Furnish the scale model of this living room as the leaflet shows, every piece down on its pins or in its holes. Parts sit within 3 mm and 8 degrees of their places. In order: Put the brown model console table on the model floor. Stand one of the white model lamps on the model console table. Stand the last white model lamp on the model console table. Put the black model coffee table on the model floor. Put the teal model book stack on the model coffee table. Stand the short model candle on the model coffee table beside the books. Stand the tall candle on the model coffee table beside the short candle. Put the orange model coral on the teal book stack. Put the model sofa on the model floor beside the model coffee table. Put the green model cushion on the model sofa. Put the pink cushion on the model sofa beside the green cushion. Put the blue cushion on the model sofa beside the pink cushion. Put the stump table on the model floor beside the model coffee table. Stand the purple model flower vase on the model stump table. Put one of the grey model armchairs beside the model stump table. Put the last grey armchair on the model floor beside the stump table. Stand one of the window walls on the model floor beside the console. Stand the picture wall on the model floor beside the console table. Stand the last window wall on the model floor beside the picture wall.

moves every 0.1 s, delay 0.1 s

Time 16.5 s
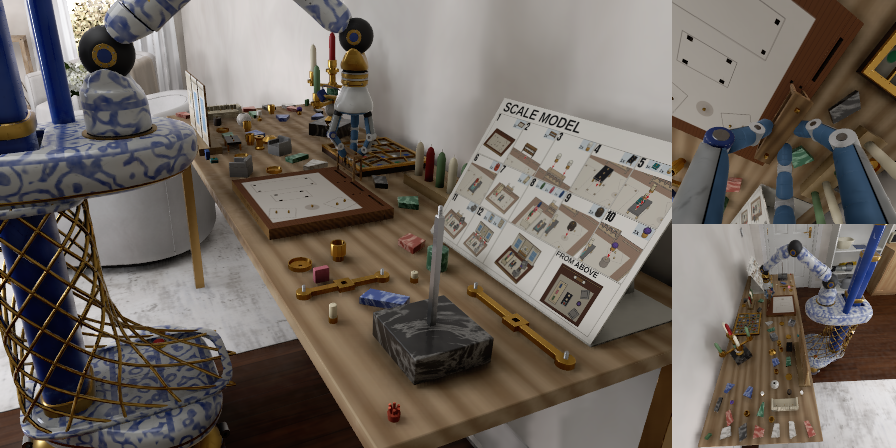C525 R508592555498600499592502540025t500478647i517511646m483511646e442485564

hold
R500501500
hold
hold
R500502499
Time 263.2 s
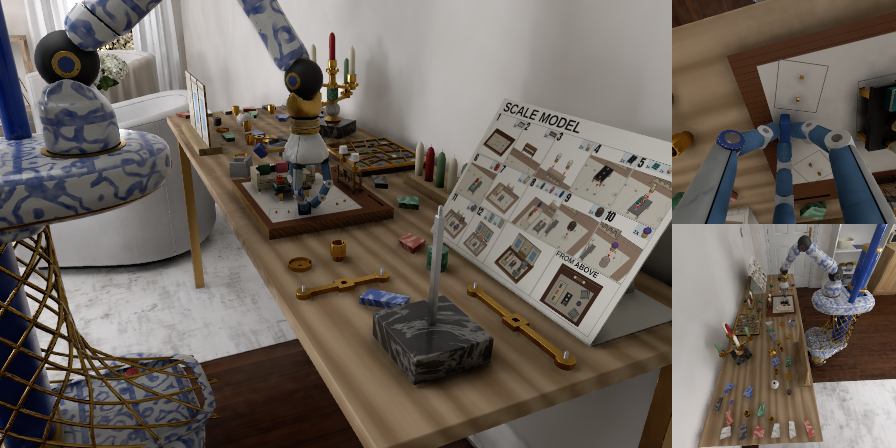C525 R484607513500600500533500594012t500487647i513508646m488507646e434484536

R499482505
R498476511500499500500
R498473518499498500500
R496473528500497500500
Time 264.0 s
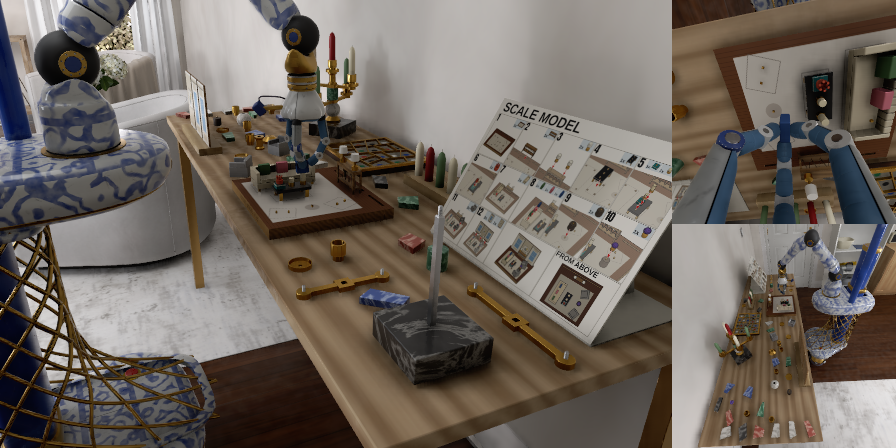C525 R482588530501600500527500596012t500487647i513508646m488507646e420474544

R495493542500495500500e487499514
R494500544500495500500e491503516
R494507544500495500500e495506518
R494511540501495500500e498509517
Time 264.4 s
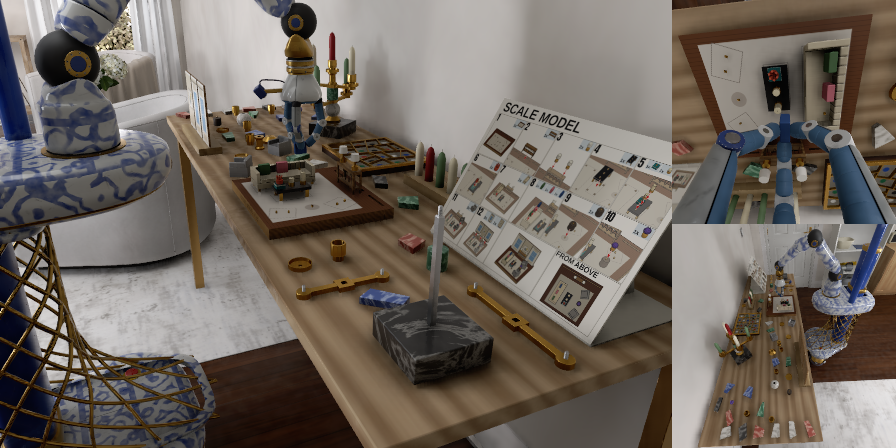C525 R480584549501600499519501598012t500487647i513508646m488507646e414473551

R495514533501496500500
R497515524500497500500
R498515515
R499512507
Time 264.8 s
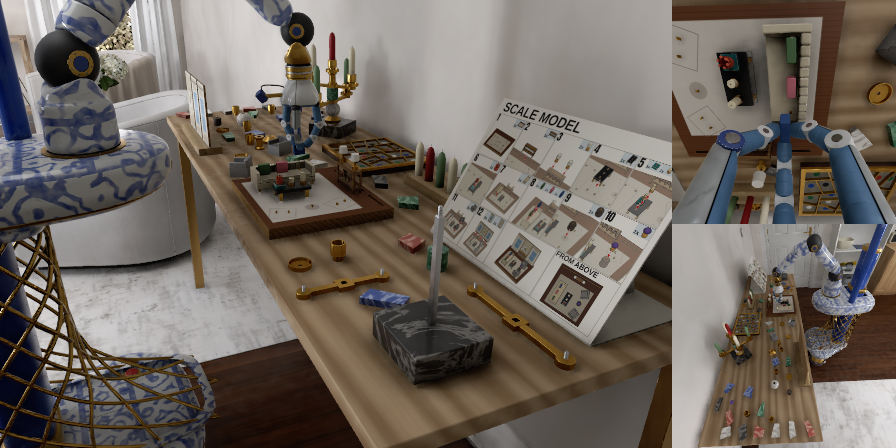C525 R478590565501600499513501599012t500487647i513508646m488507646e414477558

R500508501501500500500
R500504500
hold
hold
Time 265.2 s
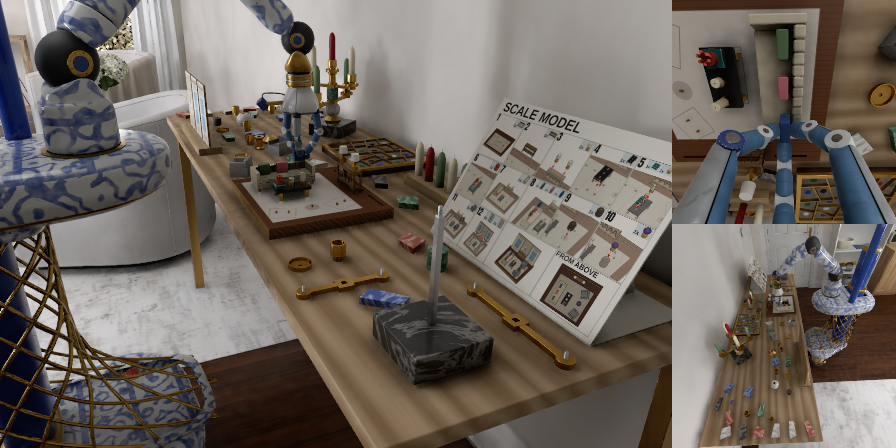C525 R478594566500600500513500599012t500487647i513508646m488507646e416479560

hold
R500501499i496498498m503499499
R500504499
R500507499
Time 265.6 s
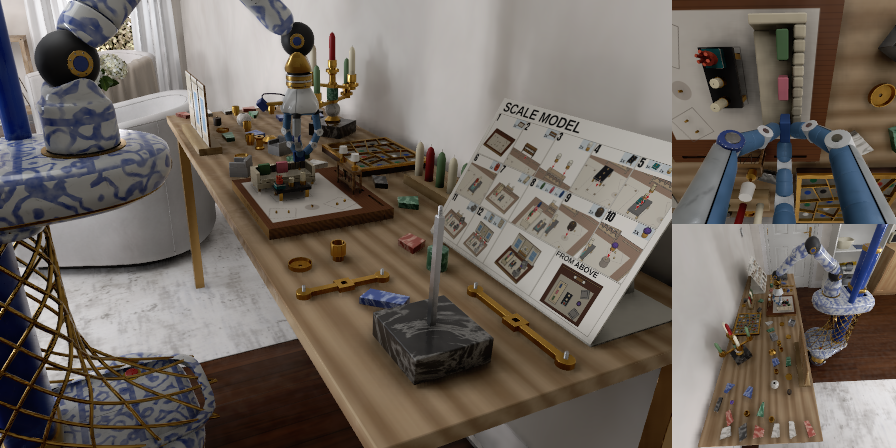C525 R478595566501600500513500599012t500487647i513508646m488508646e416479560

R501508499
R500508499
R500506499
R500504500
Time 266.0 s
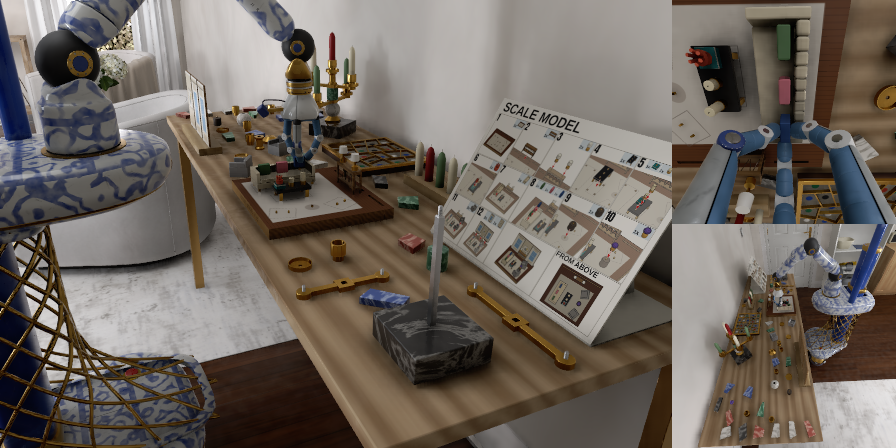C525 R478598566500600500512500599012t500487647i513508646m488508646e417481560

R500503500
hold
hold
Rt500503499i498499499m502498499
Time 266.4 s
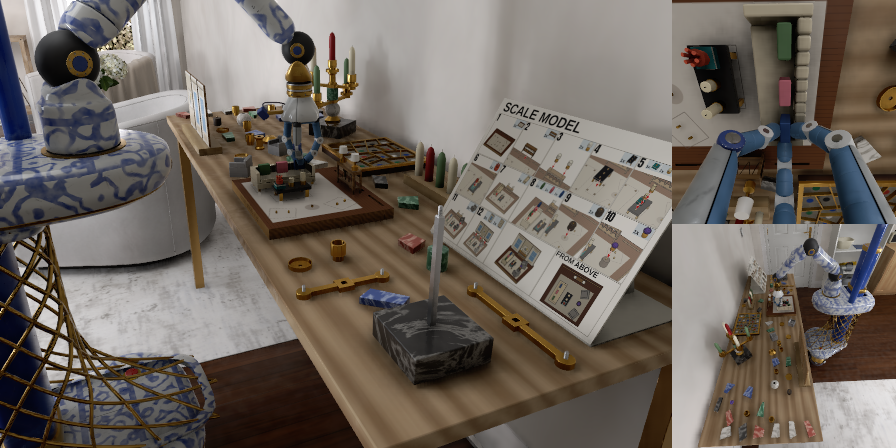C525 R478599566501600500513500599012t500487647i513508646m488508646e418482560

Rt500501500i499499500m501499500
Rt500499500i501500500m499500500
Rt500499500i501501500m499501500
Rt500498500i502501500m498502500
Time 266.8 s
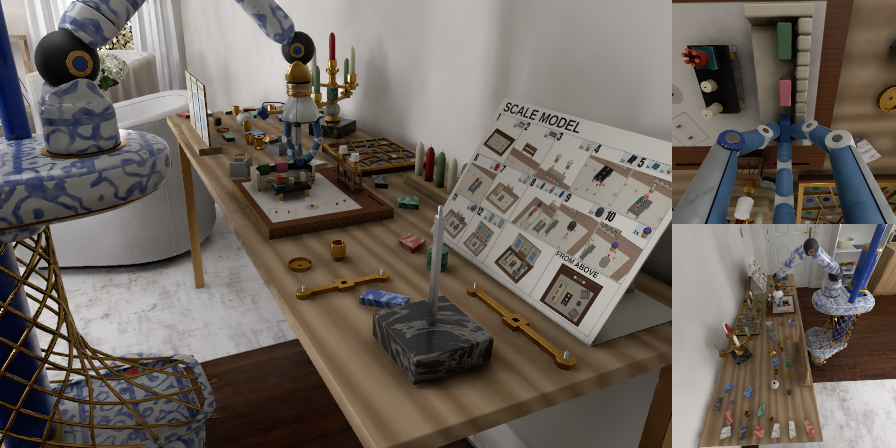C525 R478599566501600500513500599014t500486647i513509646m487508646e418482560

Rt500497500i503501500m497502500
Ri503502500m497502500
Rm496502500
Rm497502500
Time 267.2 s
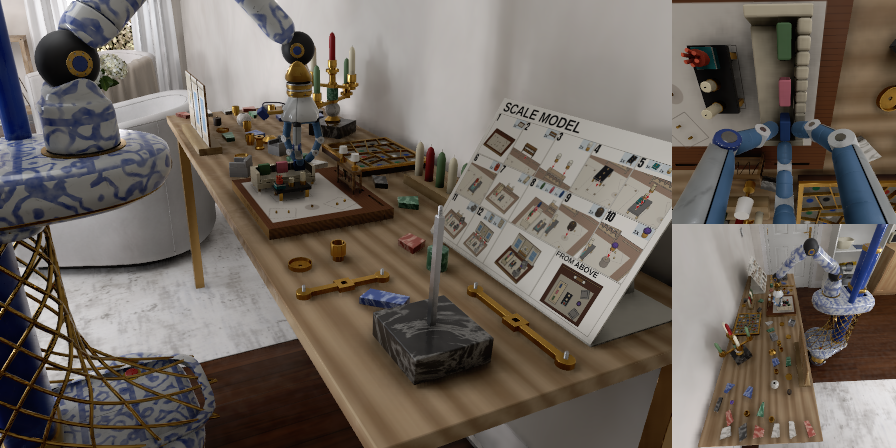C525 R478599566501600500513500599019t500483647i516510646m485509646e418482560

Ri501500500m498501500
Rm500500501
Rm501500500
hold
Ri499500500
Ri498499500
Rt500496499i500501500m498501500
R500498500t500490500i506503501m492504501
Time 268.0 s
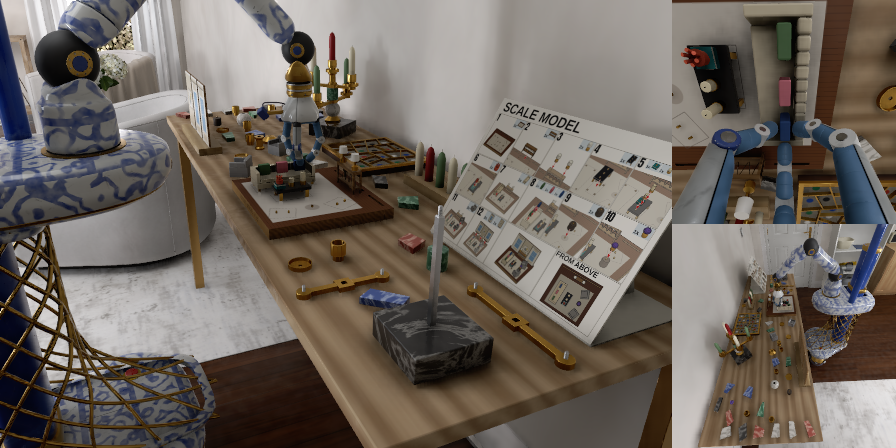C525 R478599566501600500513500599021t500483647i516510646m484510646e418482560

R500494501t500489500i509504501m490505501
R499488502m493503500
R496482505m497501500
R490480512
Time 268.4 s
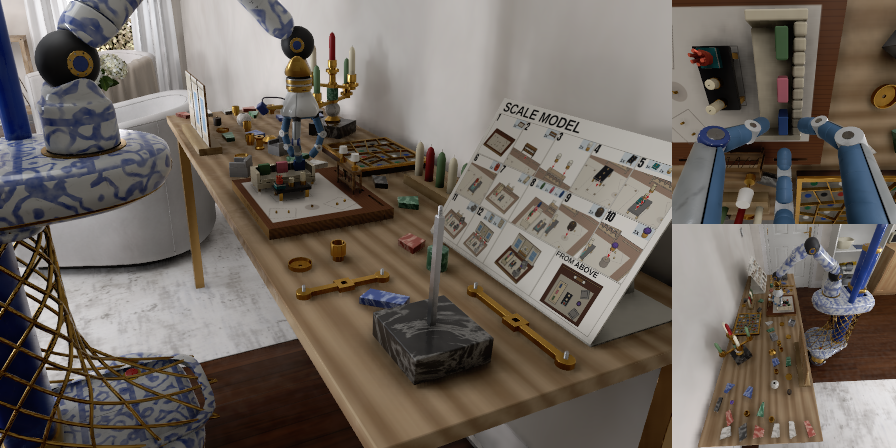C525 R478596567501600500513500599040t500472647i523514647m475514647e417480560

R484482520
R477487529
R472491536500499500500e475495513
R469493539
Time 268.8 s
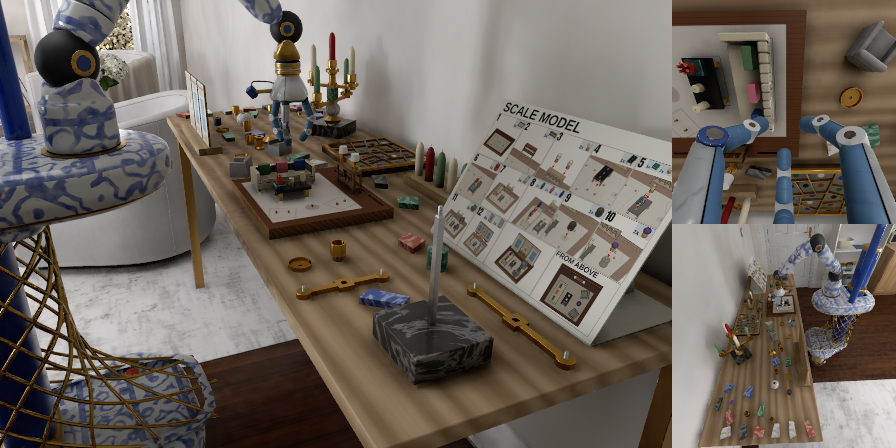C525 R469589577501600500512500599041t500472647i525514647m475514647e409476561

R468494540500499500500
R469494539
R468494540500499501500
R468495540
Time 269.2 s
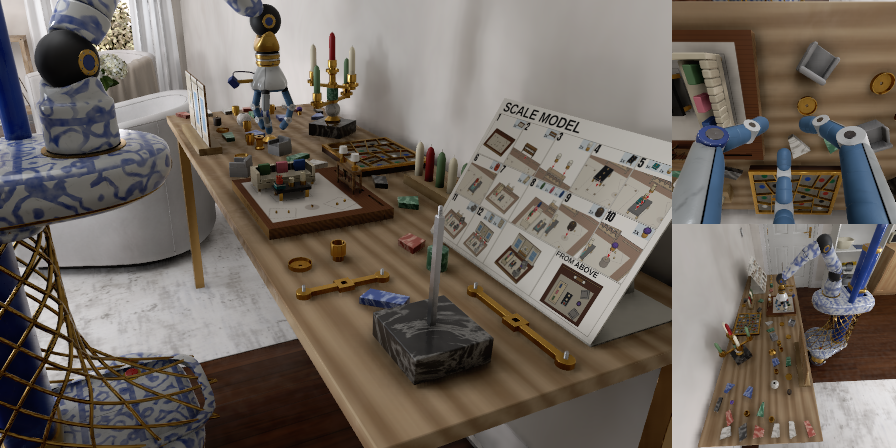C525 R456586595501600500511500599041t500472647i525514647m475514647e398474566

R470495539500499500500e480503512
R473495535e481504511
R476495530501499500500e486504508
R483497521e491503505
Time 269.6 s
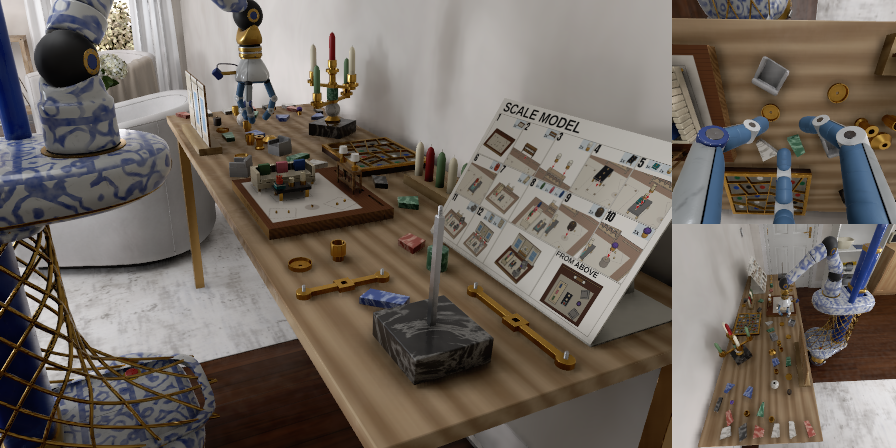C525 R443584612501600500510500600041t500472647i525514647m475514647e389475572

R490498512
R495499506
hold
hold
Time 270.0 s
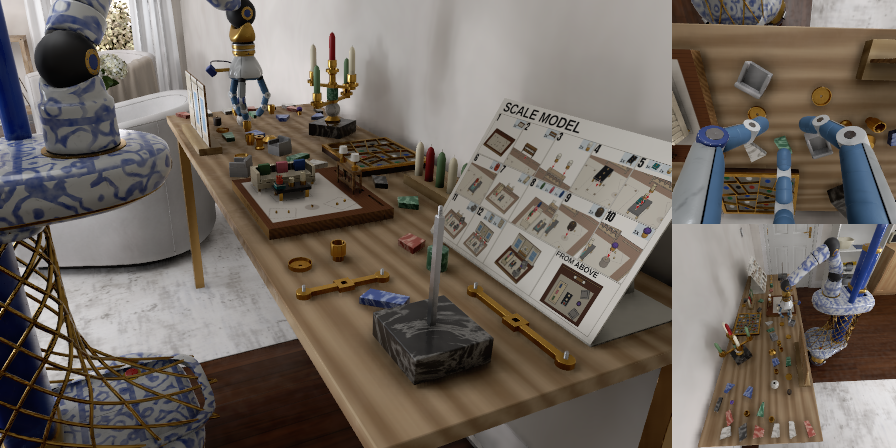C525 R439583617501600500509500600041t500472647i525514647m475514647e386476573

hold
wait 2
B501504499
B502512498
B503520497
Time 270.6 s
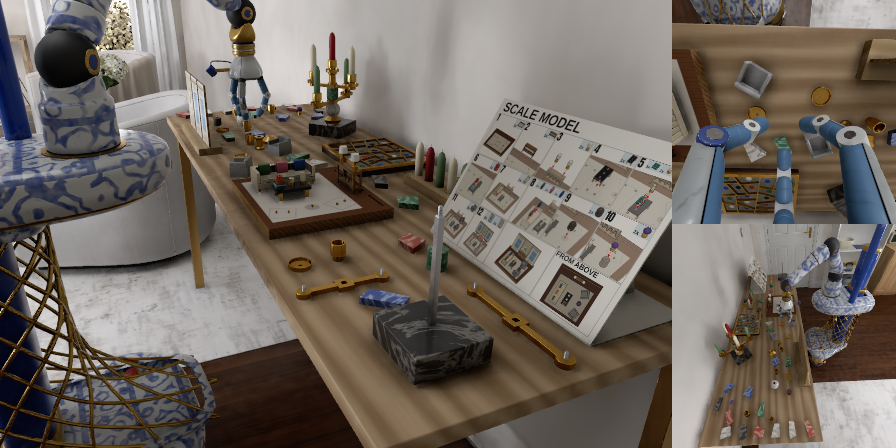C525 R439583618501600501509499600041t500472647i525514647m475514647e386476574

B504527497
B506534496
B507540494
B507544493
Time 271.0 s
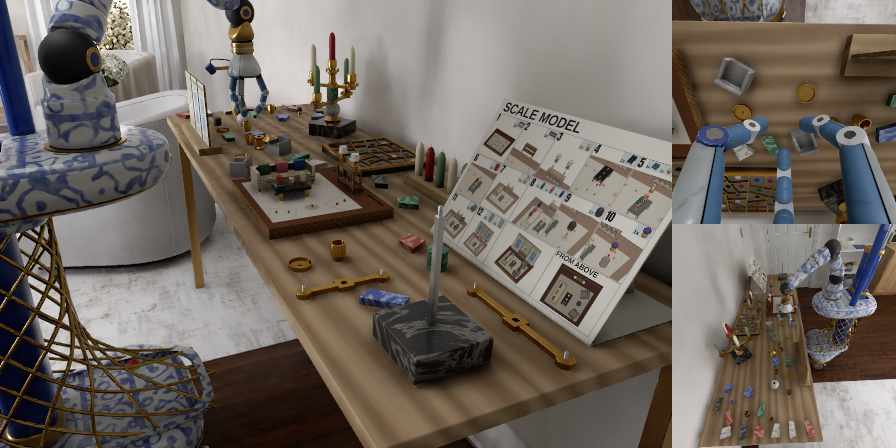C525 R436583628501600501510499599041t500472647i525514647m475514647e383476585

B508548493
B509551493
B509553493
B509552493
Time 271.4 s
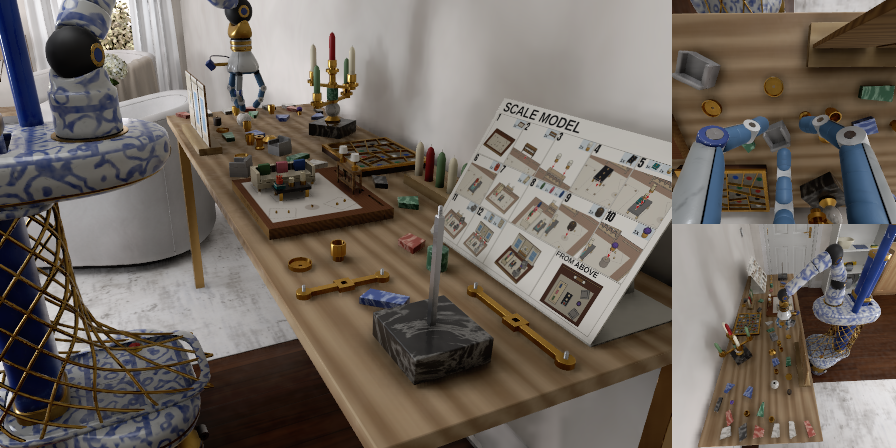C525 R432583647501600500513499599041t500472647i525514647m475514647e378476604

B508550493
B508548493
B507544494
B506538495
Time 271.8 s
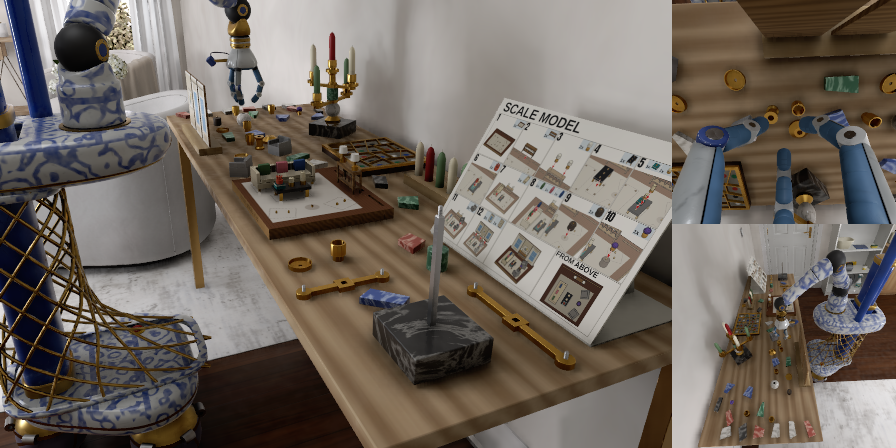C525 R428583667501600500515500599041t500472647i525514647m475514647e373476626

B506532495
B504527498
B503522499
B502513499
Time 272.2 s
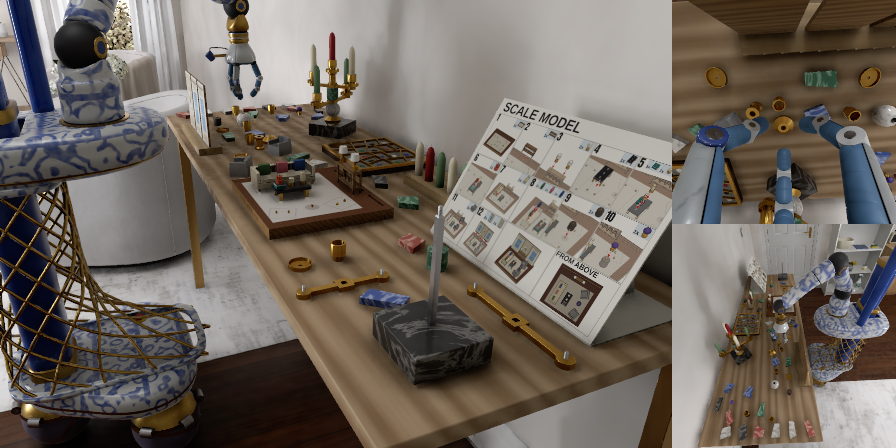C525 R426581676501600502516498599041t500472647i525514647m475514647e371478641

hold
hold
hold
hold
